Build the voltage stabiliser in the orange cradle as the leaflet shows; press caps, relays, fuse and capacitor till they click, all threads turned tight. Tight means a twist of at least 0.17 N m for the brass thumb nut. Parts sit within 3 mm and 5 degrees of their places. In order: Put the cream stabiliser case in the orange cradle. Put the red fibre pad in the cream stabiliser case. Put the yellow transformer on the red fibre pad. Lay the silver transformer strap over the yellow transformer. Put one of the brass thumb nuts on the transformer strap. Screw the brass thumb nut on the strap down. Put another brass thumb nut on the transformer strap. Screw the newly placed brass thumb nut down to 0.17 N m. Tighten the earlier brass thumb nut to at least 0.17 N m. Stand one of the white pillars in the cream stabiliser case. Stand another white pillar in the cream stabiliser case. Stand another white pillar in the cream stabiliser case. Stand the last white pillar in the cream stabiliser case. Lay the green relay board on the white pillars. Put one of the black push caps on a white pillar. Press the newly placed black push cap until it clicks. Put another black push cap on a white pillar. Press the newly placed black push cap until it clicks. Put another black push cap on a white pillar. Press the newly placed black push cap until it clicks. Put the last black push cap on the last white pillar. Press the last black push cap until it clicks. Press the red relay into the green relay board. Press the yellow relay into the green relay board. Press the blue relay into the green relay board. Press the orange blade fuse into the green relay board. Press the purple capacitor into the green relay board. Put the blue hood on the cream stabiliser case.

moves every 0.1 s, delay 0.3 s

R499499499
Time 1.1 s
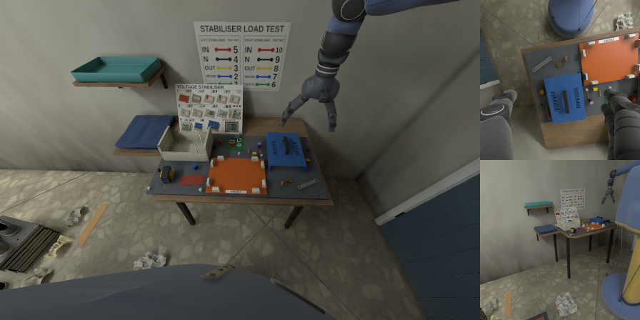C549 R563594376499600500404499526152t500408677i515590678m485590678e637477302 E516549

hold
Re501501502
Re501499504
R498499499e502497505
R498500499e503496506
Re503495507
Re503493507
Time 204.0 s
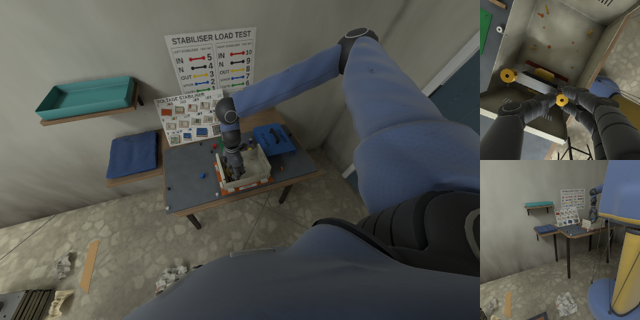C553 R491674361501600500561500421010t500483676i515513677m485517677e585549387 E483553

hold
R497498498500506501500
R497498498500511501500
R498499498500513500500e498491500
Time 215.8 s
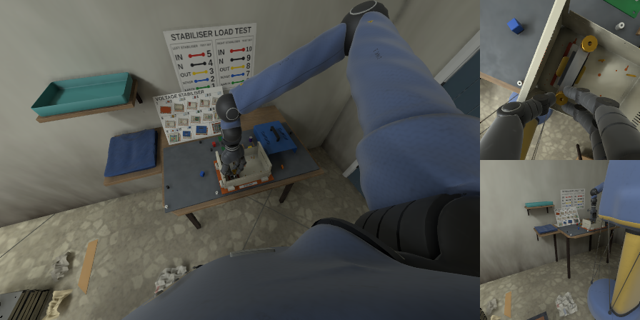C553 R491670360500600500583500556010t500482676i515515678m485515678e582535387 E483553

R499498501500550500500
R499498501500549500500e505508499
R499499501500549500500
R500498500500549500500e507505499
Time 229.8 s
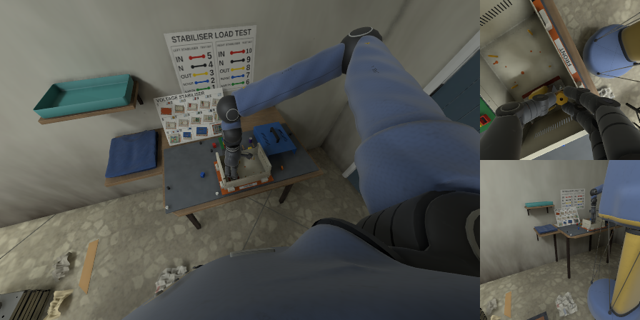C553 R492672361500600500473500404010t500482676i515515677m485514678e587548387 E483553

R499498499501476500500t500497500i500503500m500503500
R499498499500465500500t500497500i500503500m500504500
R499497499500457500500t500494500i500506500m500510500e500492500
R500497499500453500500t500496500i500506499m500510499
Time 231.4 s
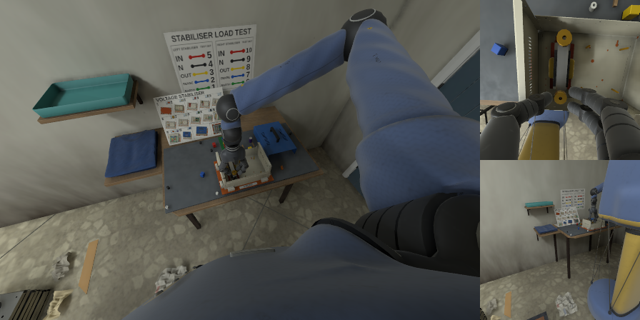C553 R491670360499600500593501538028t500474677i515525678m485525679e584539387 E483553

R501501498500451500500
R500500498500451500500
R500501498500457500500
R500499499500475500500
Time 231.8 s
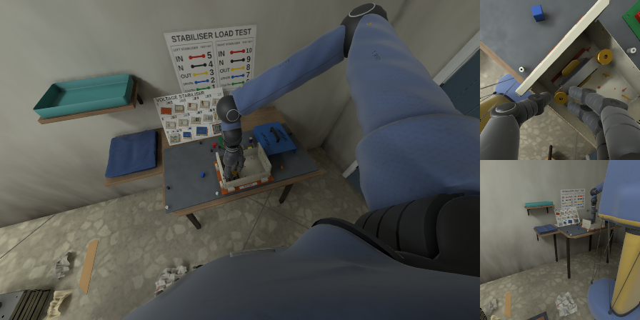C553 R492671360500600500544500590029t500474677i515525678m485525679e582537387 E483553

R500499499500492500500e501497499
hold
hold
R499498499t500506499i500496500m500494499
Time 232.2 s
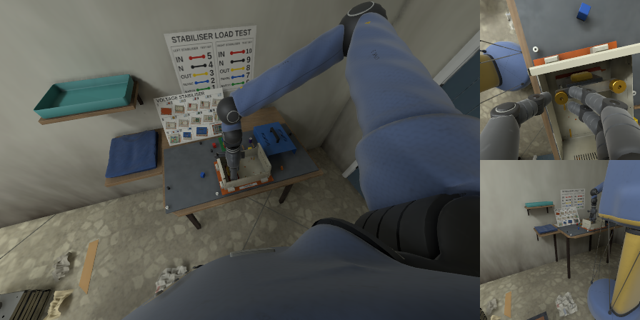C553 R492672360500600500497500600029t500474677i515525678m485525679e581536387 E483553

hold
Rt500506500i500496501m500494500
R499499499500501500500t500504500i500496500m500495500
R499498499500503500500t500499500i500495500m500495500
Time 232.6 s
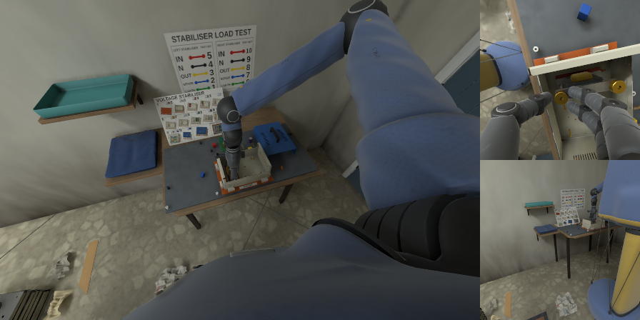C553 R492672360500600500497500600024t500476677i515523678m485523678e581534387 E483553

R499499499500508500500i500494500m500495500
R498499499500516500500i500498500m500495500
R498499499500530499500t500507498i500496498m500496498
R498499498501543499500t500515495i500491496m500491496
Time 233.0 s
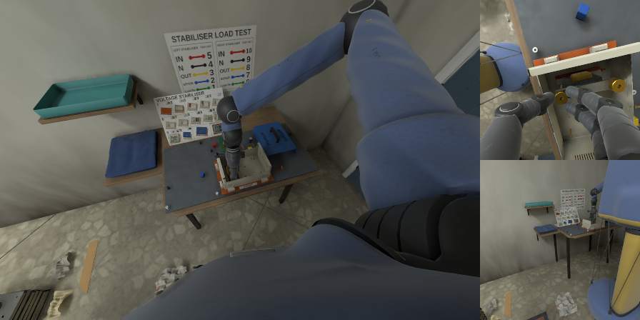C553 R492672360500600500500500600017t500478677i515519678m485517678e581534387 E483553

R498499498501548500500t500521491i500486494m500486493e504507500
R498498499500549500500t500520491m500485493
R498498500500549500500i500485494m500484493
R498498500500549500500t500519492e506508499
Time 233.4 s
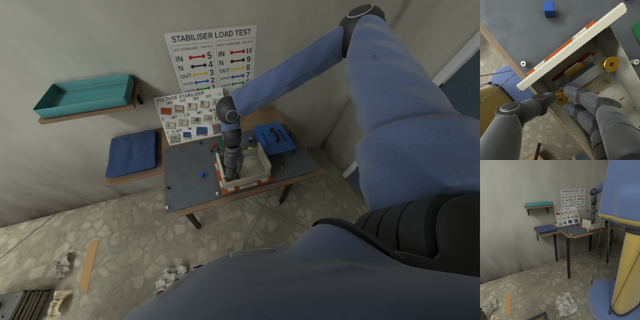C553 R491672360500600500547500588011t500482676i515516677m485515678e581537387 E483553

R498498500501549500500
R499498500501549500500
R499498500500549500500e507506499
R499498500500549500500
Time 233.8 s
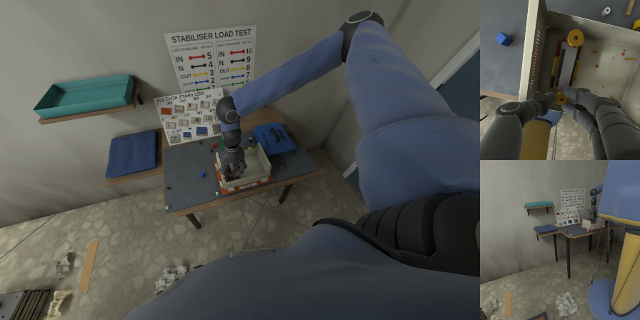C553 R491672360500600500594500535010t500482676i515515677m485515677e582540387 E483553

R499498500500548499500
R499498500500550500500
R500498500500549500500e506508498
R500498500500549500500
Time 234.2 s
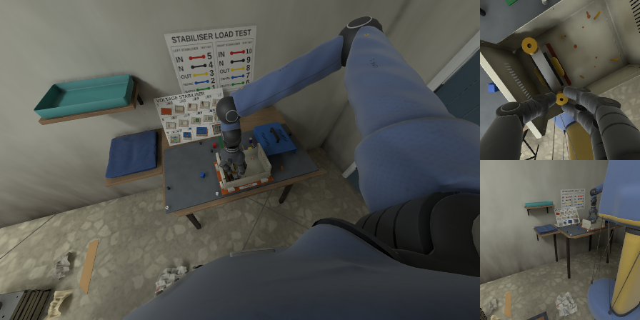C553 R491672361500600500594500465010t500482676i515515677m485515677e584543387 E483553

R500498500500549499500e504506499
R500498500501549499500
R500498499501549499500
R500498499500548500500
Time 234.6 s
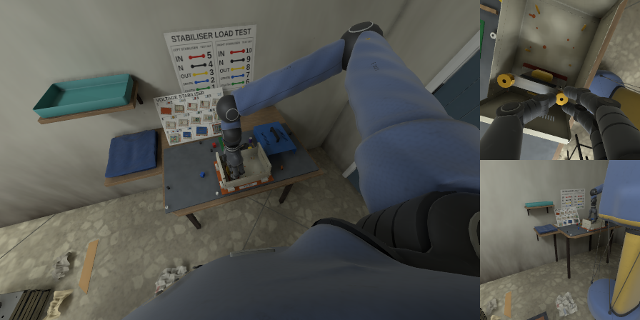C553 R491672361500600499546500411010t500482676i515515677m485515677e586545387 E483553

R500498499500533500500
R499498499500513500500e501498499
hold
R499497499
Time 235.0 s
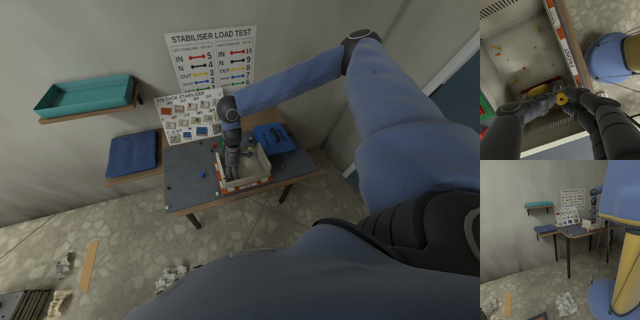C553 R492672361500600500479500402010t500483676i515516677m485515677e587549387 E483553

R499499499500500500500
hold
hold
hold
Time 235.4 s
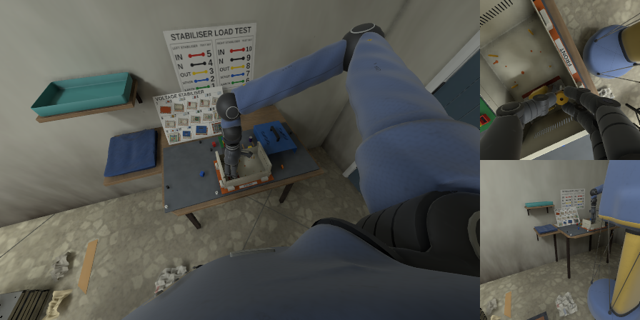C553 R492670361500600500474500403010t500483676i515516677m485515677e587546387 E483553

Rt500518492i500486494m500485494
R499498499t500509497i500493498m500493498
R499498499501498500500t500499500i500500501m500501500
R499498499501493500500t500498500i500501500m500501500
R499498499500487500500t500497499i500502499m500502499
R499498499500476500500t500497500i500503499m500503500
R499497499500465500500t500494500i500506499m500508500
R499497499500456500500i500507500m500509500e501492500
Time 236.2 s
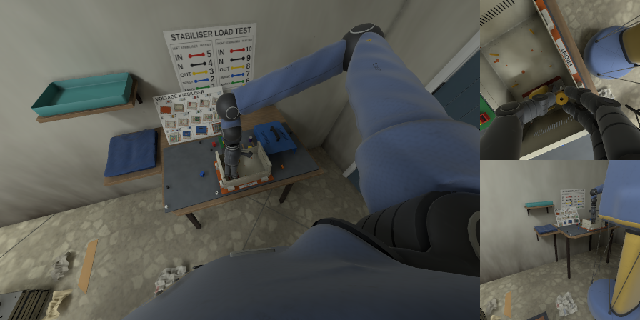C553 R491670361500600500477500403014t500480676i515517678m485516678e587546387 E483553

R499497498500452500500i500505500m500508500
R499497498500452500500m500503500
R499498498500452500500i500500501m500500501e500496499
R499498498500451500500m500499500
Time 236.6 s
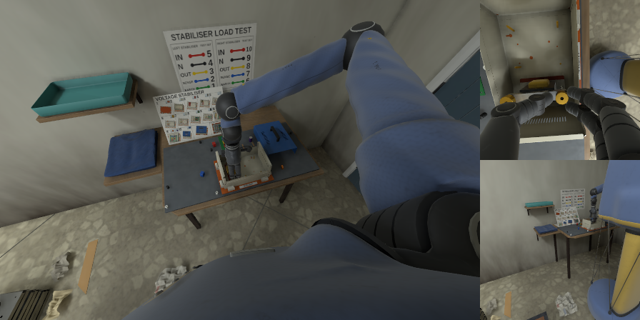C553 R491670361500600500525500403025t500475676i515523677m485523678e586545387 E483553

R499498497500451500500t500500501i500499500m500499500e502494500
R499497498500450500500
R499499497500451500500e501494500
R500500497500451500500
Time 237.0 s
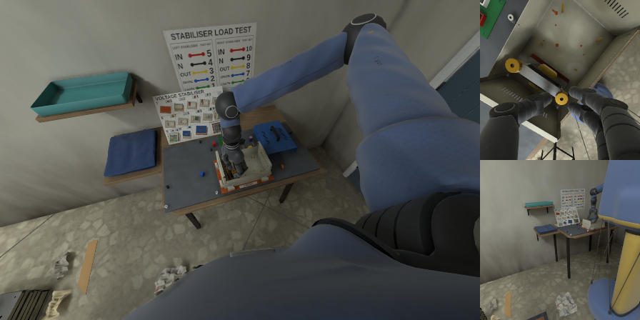C553 R491668361500600500582500443029t500474676i515526678m485526678e585541387 E483553

R500499498500452500500e500495499
R500499498499452500500t500499500
R499500497499451500500e501494500
R500500498500451500500
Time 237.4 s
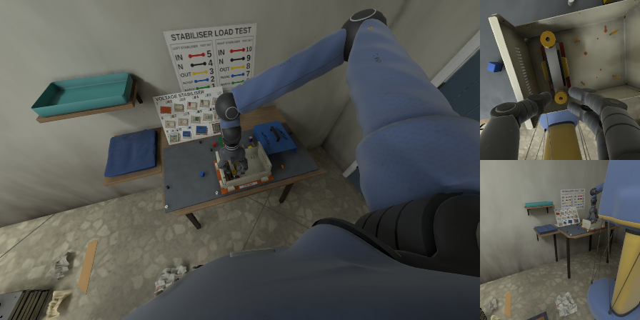C553 R491669360500600500599500512028t500474677i515525678m485526678e584539387 E483553

R500500498500452500500
R500500498500451500500e500495499
R500500499500450500500
R500500499500457500500
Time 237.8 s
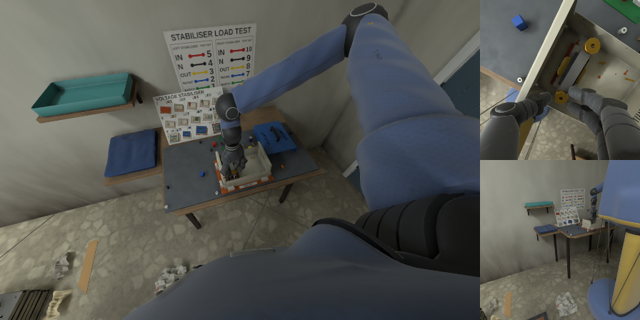C553 R491669360500600500567500574029t500473677i515525678m485526678e582536387 E483553

R500499499500476500500
R500499499500492500500
hold
hold
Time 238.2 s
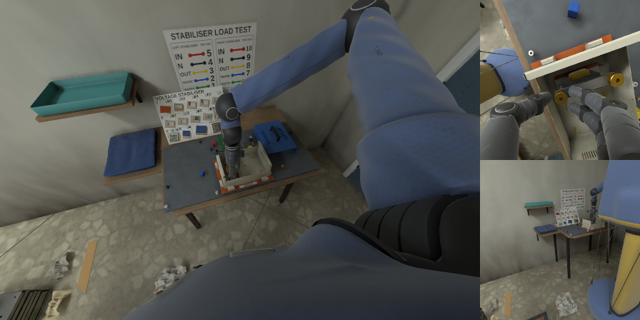C553 R491669360500600500504500600029t500473677i515525678m485526678e581533387 E483553

R499499498t500506500i500496500m500495500
hold
Rt500506500i500496500m500495500
R499499499500501500500t500506500i500495500m500495500
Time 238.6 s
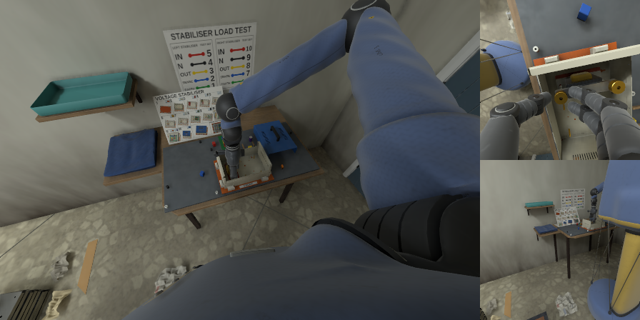C553 R492669360500600500496500600029t500473677i515525678m485525678e581533387 E483553

R499499499500503500500t500501500m500495500
R499499499500508500500i500495500m500495500e503500500
R499499499500516500500t500503499i500499500m500499500
R499499499501530500500t500512496i500494498m500494498
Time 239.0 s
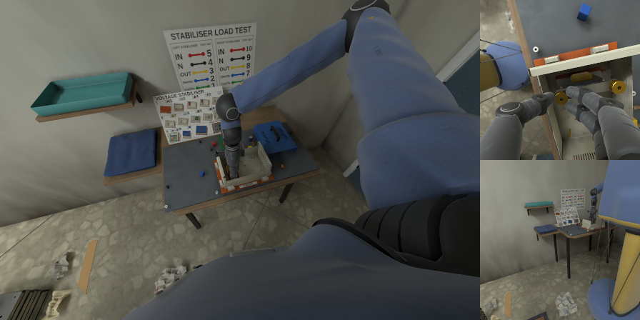C553 R491669360500600500498500600016t500480677i515519678m485519678e581533387 E483553

R498500499501543500500t500520492i500489495m500489495e505508500
R498499499500549500500t500522490i500486494m500485494
R498498500500549500500i500486494m500486494
R499498501500549500500t500521491i500485494m500485494e505507499
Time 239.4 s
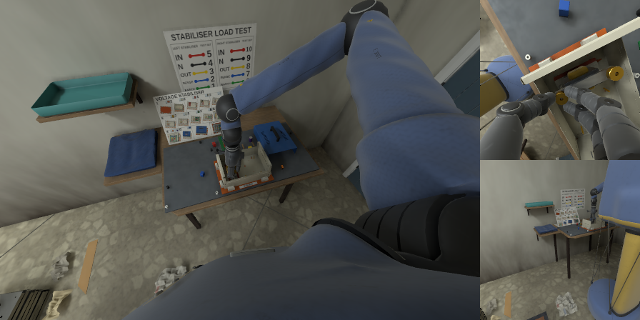C553 R491670360500600500530500595012t500482677i515517678m485516678e582534387 E483553

R499498500501548500500
R499498500501549499500m500486494
R499498501500550499500e506507500
R499498500500549500500
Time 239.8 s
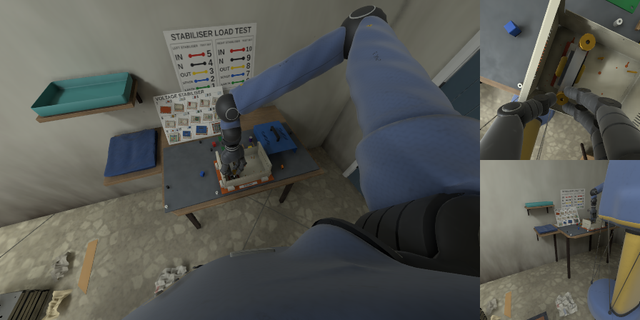C553 R491670360500600500586500552010t500483676i515516677m485516677e583537387 E483553

R500498500501549500500e505507499
R500498500500549500500
R500498500500549500500e507505499
R500498500500549499500
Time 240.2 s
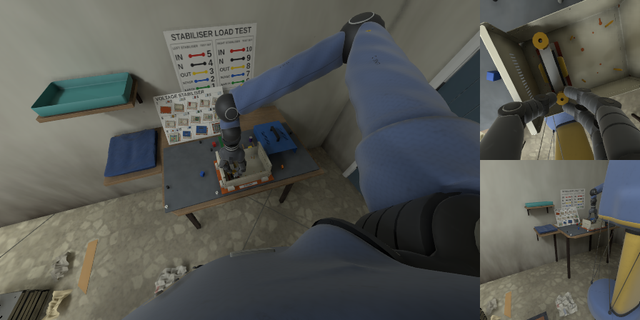C553 R491670361500600500598500481010t500484676i515516677m485516677e584540387 E483553

R500498499500549499500
R500498499500549500500e506507498
R501498499501549500500
R500498498501549499500
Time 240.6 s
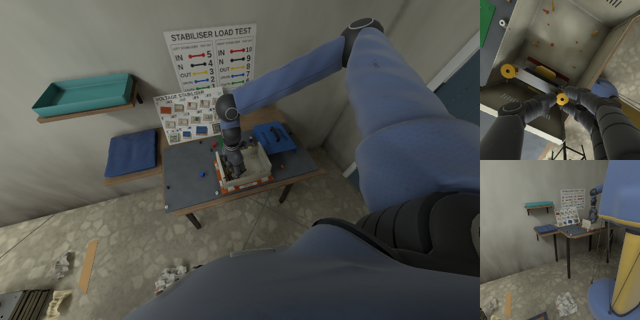C553 R491670361500600500562500421010t500484676i515517677m485516677e585543387 E483553

R500498498500547499500e505507500
R500498498500532500500
R499498498500514500500
hold
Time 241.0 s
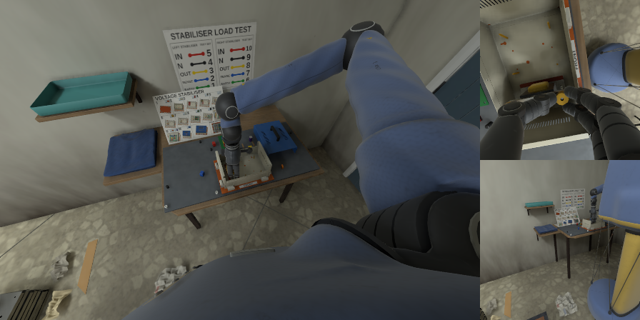C553 R491669361500600500494500400010t500483676i515516677m485516677e586545387 E483553

hold
R499499499500500500500
hold
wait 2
R499499499500500500500
